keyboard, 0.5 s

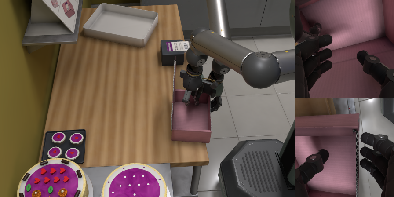R 232 1126 1029, -18 98 2, 98 18 -9, 48, tips 0 -34 145, 23 32 147, 0 32 147, -23 32 147. L 156 1021 969, -2 100 8, -48 6 -87, 38, tips 0 28 145, 23 -27 147, 0 -27 146, -23 -27 147. Base. Camera 1992, -1 73 69, 100 2 0

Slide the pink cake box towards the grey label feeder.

R> d9 r2 s20 e1 l4 x17 thumb 0 4 -1 index 0 -5 -1 middle 0 -3 0 ring 0 -3 -1 L> d31 r21 s75 k5 e33 j6 z22 thumb 0 5 0 index 0 -6 0 middle 0 -7 0 ring 0 -6 0
